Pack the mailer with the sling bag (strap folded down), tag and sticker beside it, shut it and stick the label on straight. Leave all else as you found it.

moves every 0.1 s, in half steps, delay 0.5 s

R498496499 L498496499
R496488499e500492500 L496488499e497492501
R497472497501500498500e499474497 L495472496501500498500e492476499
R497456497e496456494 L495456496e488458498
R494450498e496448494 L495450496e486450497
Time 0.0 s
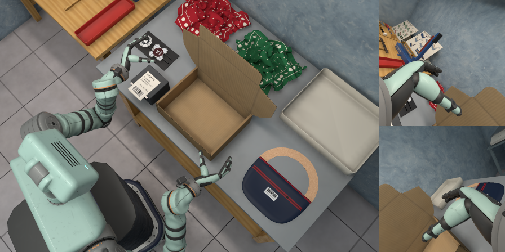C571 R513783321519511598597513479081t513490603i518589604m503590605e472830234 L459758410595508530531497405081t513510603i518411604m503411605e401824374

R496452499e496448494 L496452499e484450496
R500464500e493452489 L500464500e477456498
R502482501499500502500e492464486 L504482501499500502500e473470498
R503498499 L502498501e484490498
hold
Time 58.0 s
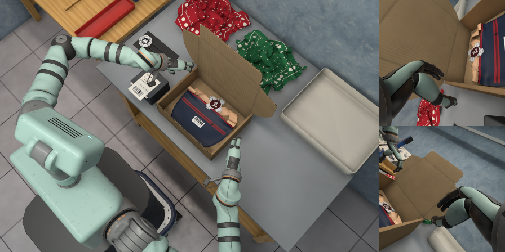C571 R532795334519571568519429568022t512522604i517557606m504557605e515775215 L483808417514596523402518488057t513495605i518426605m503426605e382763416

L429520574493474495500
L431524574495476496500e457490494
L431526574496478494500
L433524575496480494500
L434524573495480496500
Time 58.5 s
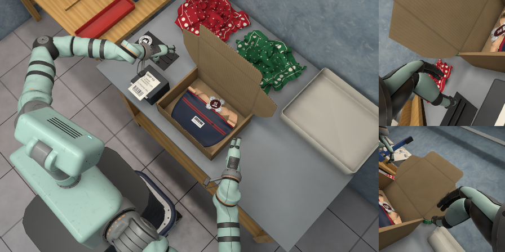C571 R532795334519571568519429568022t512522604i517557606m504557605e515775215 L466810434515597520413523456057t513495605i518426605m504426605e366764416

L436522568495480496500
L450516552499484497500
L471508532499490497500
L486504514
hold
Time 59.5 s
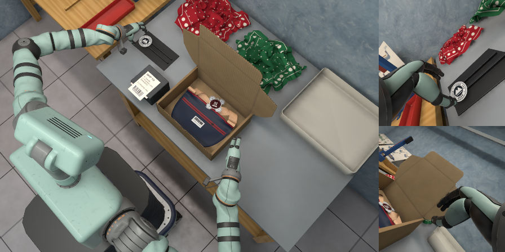C571 R531795334519571568519429568022t512522604i517557606m504557605e515775215 L437821466517597517433524430057t513496605i518426605m504426605e350762412

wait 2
R494502515497500501500t500504500i500494500m500495500
R487508534493502502500
R480518559488504504500t500504500i500493500m500494500 L501498498
R475524583485506505500t500504500i500493499m500494499
R471528592483506504500t500504500i500493499m500494499
R468528595483504506500t500504500i500494500m500495500
R466530594483504506500t500504500i500495500m500496500
R467534592483506504500t500504500i500496500m500496500e500522618
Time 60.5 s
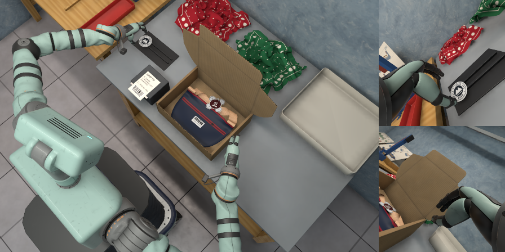C571 R530796338519573566520431570017t512524604i517553606m504554606e518775219 L437821465517597518433524430057t513496605i518426605m504426605e350762412

R468538589485506505500t500504500m500496500
R469544587488504504500t500504500
R470550585490504505500t500505500
R471552583492506503500t500503500
R469554580493504502500t501510496i499492497m500496498
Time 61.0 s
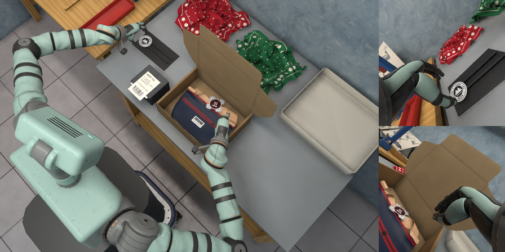C571 R523806363518583553527444578003t513529604i518545606m504546605e524783249 L438821466517597517433524430057t513496605i518426605m504426605e350762412

R471554577493504502500t502515494i499489496m500495498e453510589
R475548559495504502500t501506498i500495498m500498499
R484540541497504503500t501503499i500497499
R493536519497502501500t501502499i500498499
R497536503497500501500
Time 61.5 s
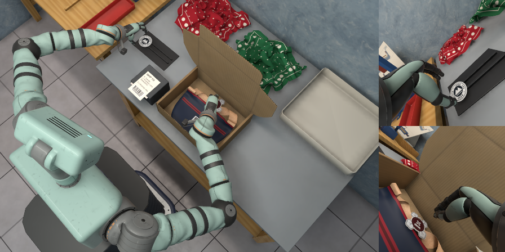C571 R514820388517589542533455583000t512534605i518543606m504542605e517791277 L438821466517597517433524430057t513496605i518426605m504426605e350762412

R497530492497500503500
R494522487494500504500i500496499m500499500
R489510483490500505500t503518493i498488495m500495498
R485498477487502506500t505530484i497479488m501490494
R492478482t506534478i495475484m501488492
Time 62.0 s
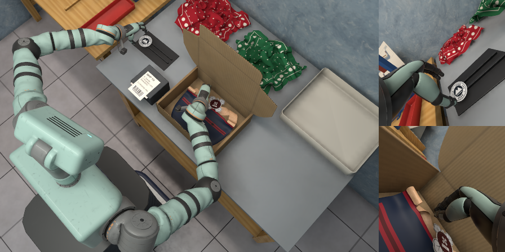C571 R509833403516592537535460584000t512535604i518542605m504541605e506793294 L437821466517597517433524430057t513496605i518426605m504426605e350762412

R504456489500504500500
R523450485506510496500t507530480e518488487
R544456474508514495500
R564472460508518495500m501488493
R579490449508522495500
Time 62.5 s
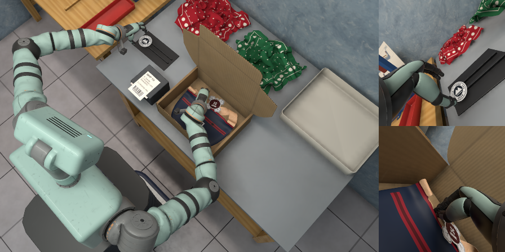C571 R506839399513595530537468587000t511537603i518538604m503540605e506794293 L437821466517597517433524430057t513496605i518426605m504426605e350762412

R577500450508522497500t505519490i498490494m501493496
R562508460506518496500e508508469
R540520474503512497500t504516492i499491496m500494497e502506484
R518530487500508500500t503518490i499490495
R507534494500506500500t501510494i500494497m497496498
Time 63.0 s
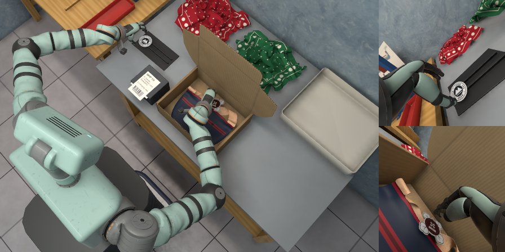C571 R516828394519593532545463581000t511541602i518535603m503540604e511793287 L438821466517597517433524430057t513496605i518426605m504426605e350762412

R500534494499504502500t501502498i503499500m498499500
R493522489495502502500t503514492i500489494m500494497
R484510485492502505500t505525484i496483490m502489494
R477504483491502507500t506528481i496479487m502488493
R477498481491500507500i498480486
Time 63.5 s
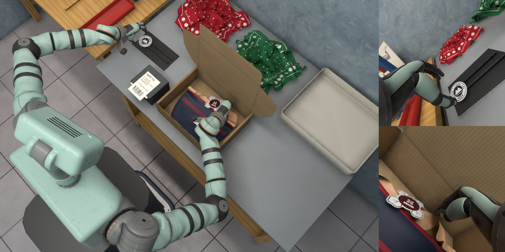C571 R530833385525591533556459572000t510540602i517538604m504541605e512796279 L438821466517597517433524430057t513496605i518426605m504426605e350762412

R483488483493496506500m501487492
R490474486497494503500t506526483e517486489
R499454487503492499500t506526483i497483489m501486492e525478484
R507442488508490497500
R508446490508488497500
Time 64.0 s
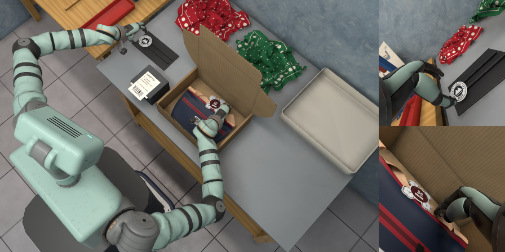C571 R527839382523593527559464573000t511542601i517535603m503542605e510799279 L438821466517597517433524430057t513496605i518426605m504426605e350762412

R505456491506490496500i497482487
R502474494
hold
Rt505519489i499489494m501490494
Ri499490494
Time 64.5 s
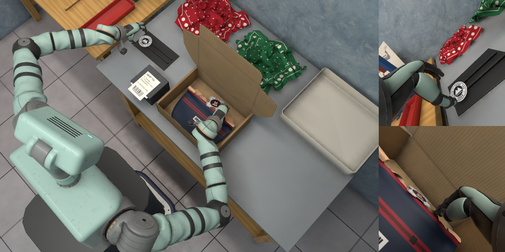C571 R526830379520594528555465576000t511544600i517533602m503541605e514795274 L438821466517597517433524430057t513496605i518426605m504426605e350762412

Rt504517491i499491493m501491494
Rt503513494i500492494m500492495
R501498496t502509497i500496495m499493496
R502498494t501501501i502500499m499496498
Rt500493504i503505502m499498500
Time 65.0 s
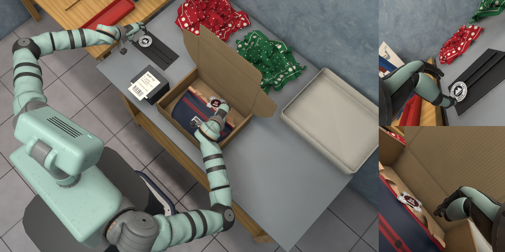C571 R526825378521593531551463578000t511544600i517533602m503541605e517793272 L438821466517597517433524430057t513496605i518426605m504426605e350762412

Rt500493503i504505503m501499500
Rt499492503
Rt498492502i502503502
hold
hold
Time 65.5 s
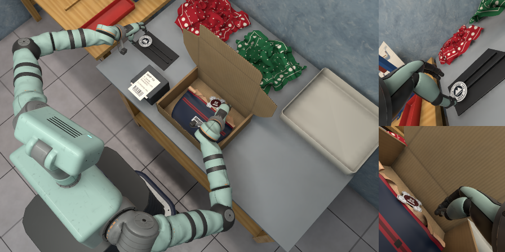C571 R527825378521593531551462578000t510546601i517535600m502542606e517793272 L438821466517597517433524430057t513496605i518426605m504426605e350762412

Rt498493502
hold
Rt497494502
hold
hold
hold
hold
hold
hold
Ri501502501
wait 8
Rm501499499
hold
hold
Rt496494501i501501500
hold
hold
Rt496495501i501501501 Lt500501500
L502504501497498503500t500499500i500501500m500501500
L504514506493498506500t500494500i500504500m500502500
L508528512489500513500t500499500i500501500m500501500
Rt496494502 L511538515485500518500t500494500i500504500m500502500
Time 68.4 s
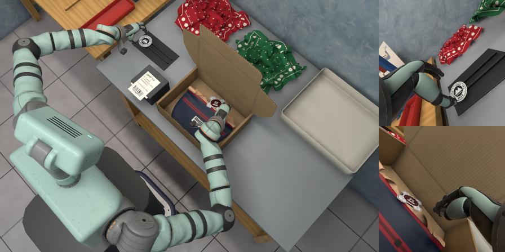C571 R527825378521593531551463578000t512543602i521539604m503542606e517793271 L438821466517597517433524430057t513496605i518426605m504426605e350762412

L511538515484500515500t500503500i500498500m500499500
R501496498 L508534512487500512500
L504528506493500508500
Ri500501500 L502522501
L501518496
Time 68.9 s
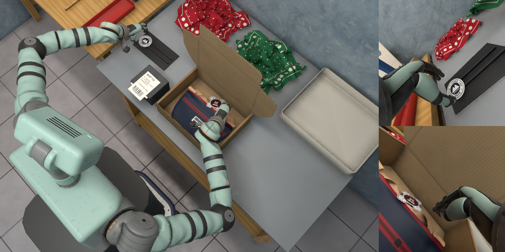C571 R527825378521593531551463578000t512542602i522539604m503542606e517793271 L439827468509599510432514428053t513493605i518428605m504427605e354763414

L499514497500500500500t500499500i500502500m500503500
Rt497496501m500499500 L501506498499500502500t500500499i500501500m500501500
L504498501499500504500t500495500i500504500m500502500
L504494501497500503500t500495500
L502494501497500503500t500493500i500506500m500504500
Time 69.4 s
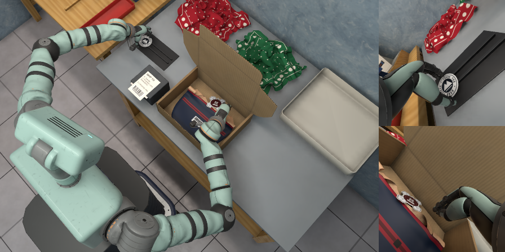C571 R527825378521593531551463578000t512541602i522539604m503542606e517793272 L440836470502600502431502427056t513495605i518427605m504426605e365767415

L502494501496500505500t500492500i500506500m500505500
L504492501495500507500t500498500i500504500
L504492501493500506500t500496500i500505500m500505500
L502492501493500506500t500497500i500499500m500505500
L504492500496500505500t500496500m500505500
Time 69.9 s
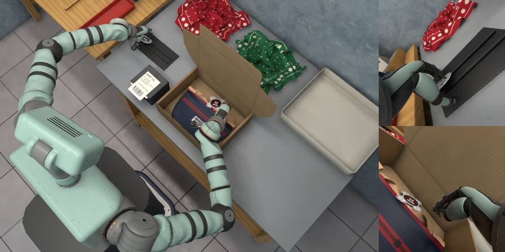C571 R527825378521593531551463578000t512541602i521540604m503541606e517793272 L441838471499600499431499427050t513491605i518430605m504428605e367768415

L504494500497500503500t500496500m500505500
L504494501497500503500t500496500m500505500
L504494501497500503500t500495500m500500499
L504494501499500504500t500495500m500498500
L502494501499500502500t500495500
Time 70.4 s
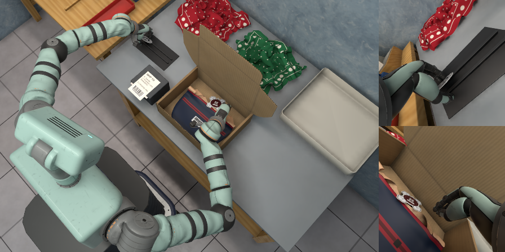C571 R527825378521593531551463578000t512541602i521540604m503541606e517793272 L441837472494600494432491428037t513485605i518435605m504436605e372768415

Rm499500500 L502494501t500495500
L503492499503500499500t500496500
L501490498506500496500t500496500
L498490499510500491500t500495500
Ri500499500 L498488499517500483500e470494501
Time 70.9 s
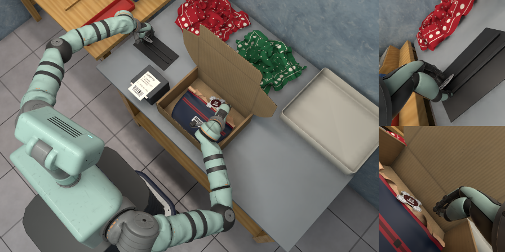C571 R527825378521593531551463578000t512541602i521540604m503541606e517793271 L443837473491599491432487428031t513479605i518433605m504438605e376768415

Ri500499500m501500500 L500486496524500477500t500495500
Ri499500500 L497484492523500479500t500495500
Rt497494501i500501500m501501500 L497482492518500481500
L497480492515500482500t499495500
Rt497496501m500500499 L496480494514500486500t499495500
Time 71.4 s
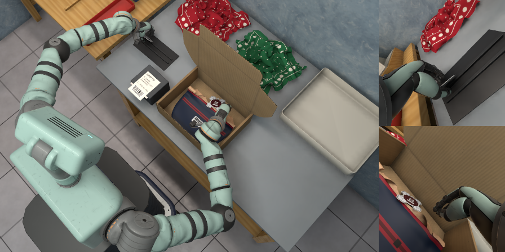C571 R527825378521593531551463578000t511541602i521540604m502541606e517793271 L443835474496600497431495427025t513473605i518433605m504437605e374768415

Rt497497501 L498486495510500491500t500497499i500503500m500502500
Lt500498500i500502500
Lt500499500i500505500m500505500
Lt500499500i500505500m500505500
Ri499500500 Li500505500m500505500
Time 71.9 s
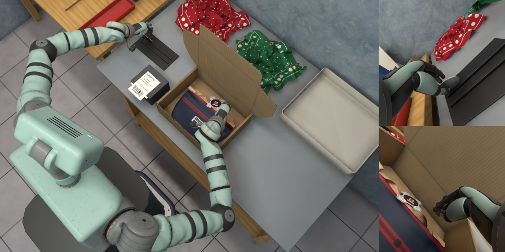C571 R527825378521593531551463578000t512540602i521539604m503541606e517793271 L443831473514598515433521429019t513466605i518433605m504437605e362767414

Li500506500m500505500
Li500506500m500505500
Li500506500m500505500
Ri500499500 L499488497i500506500m500505500
L500480496i500506500m500506500
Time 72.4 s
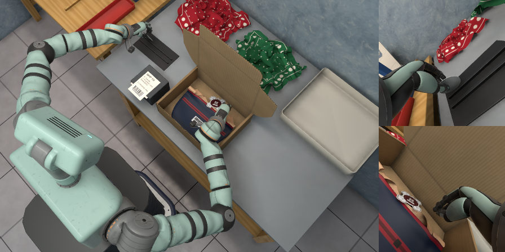C571 R527825378521593531551463578000t512541602i521540604m503542605e517793272 L443830473517597518434525430011t513463605i518438605m504442605e360769413

L501478496i500506500m500506500
L501480498i500506500m500506500
L499486497i500506500m500506500
Li500507500
Lt500496499i500503499m500501499
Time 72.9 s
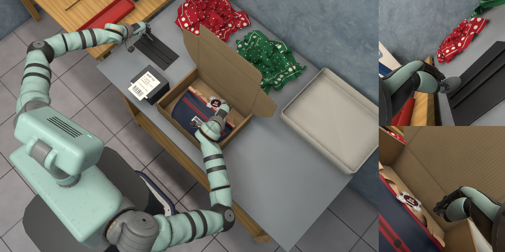C571 R527825378521593531551463578000t511541602i521540604m503542605e517793272 L443829473517597518434525430003t513463604i518447606m504449606e359768414

Rm500500501 Lt501490496i500505497m500501498
R500496496t498496501 L501494496t502484493i499506496m500503497
R498484489503496499500 L502480494500504500500i499507497
R500470477505492498500 L505462491502508501500t501487495i499509497m500504498
R501448458510486495500 L511436483506514502500t501489495i499509496
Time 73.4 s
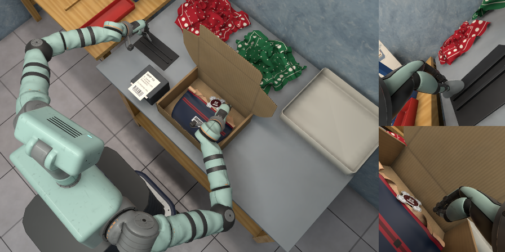C571 R527825378521593531551463578000t511541602i521539604m503542605e517793272 L443826473517597518434525430000t513465605i518454606m504456606e359766414

R502428443515480493500 L518416470506520500500
R505422429518478492500e532450410 L531424447506524500500
R506426421520478493500e525444400 L545448427506524500500
R511436414522480493500 L552466415506524500500
R515450405523484491500 L554476409506522500500
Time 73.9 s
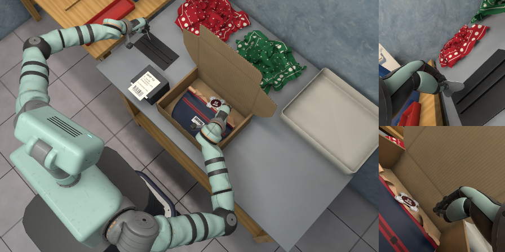C571 R527820374520591535547460579000t511540602i521539604m503541606e518792268 L444821472517597518430525433000t513461604i518453606m503456605e358764414

R516462401523488491500t497497501 L554480409506522500500
R517470404522488493500 L554482409506522502500e528504506
R514480424517492494500i501500500 L554484409506522502500e534504506
R508488450512496496500 L555482412506524500500
R505492476507498498500t497496501i500501500 L559486418506528500500
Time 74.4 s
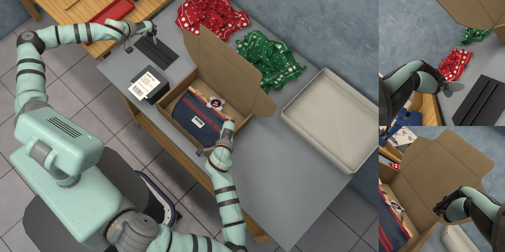C571 R529801354519581555528442577000t511540602i521539604m503541606e525779242 L455806455521595521417529452000t512461603i517454605m503456605e356756415

L563494424508532501500
R498498499 L564498434511534500500
R499498497 L561500442511536500500
L557500447508536501500
Ri500499500 L556500449510534502500
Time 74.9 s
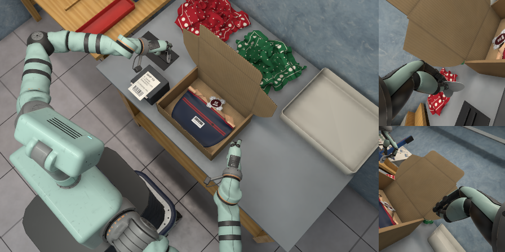C571 R532795335519571568519430569000t511540602i522539604m503541606e516775217 L471801430525594522409530473000t512461603i517454605m503456605e364758416

L560504450511534500500
L561510453511534500500
L559528456508532501500
L558548464506526500500
L549564478504514500500
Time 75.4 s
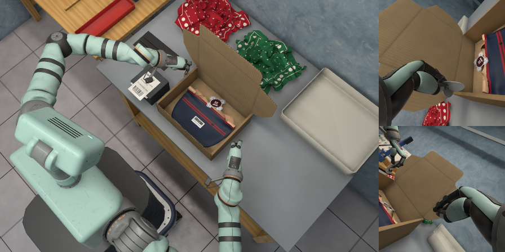C571 R533795334519571568519429568000t511540602i521540604m503541606e515775215 L489802414531593522405530507000t512461603i517454605m503456605e379760417

L536576490503506499500
L527576497
L521568502t502491497i500507498
L512554502t501497499i500503499m500501499e529518479
L502538505t500501500i500499500m500499500e518510486
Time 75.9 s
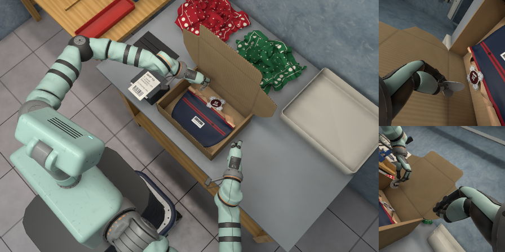C571 R533795334519571568519429568000t511539602i521539604m503541606e515775215 L507811402536591520411527536000t512461603i517454605m503456605e398761413

L494524504498498495500
L485522505495498492500t500504501i500499500m500498500
L485514507495500492500t500503500i500499499m500498500
L483516506t501509501i500495500m500496500
Ri499500499 L486516503503500508500t501513501i500495499m501496499
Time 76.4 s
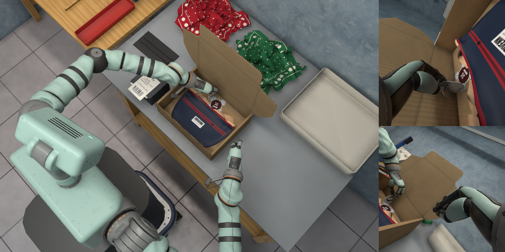C571 R533795334519571568519429568000t511539602i521539604m503541606e515775215 L514829401537591520412528538000t512460603i517453605m503455605e409769406

L488516498507500515500t502515502i500495500
L492514499509498521500t502513501i501498500
Rt498497500 L494512500510498523500t501509501i501501501m500500501
L496510499511500528500t501504501i501500501
Ri500499500 L499506497512500530500t500499500i500499500m500499500
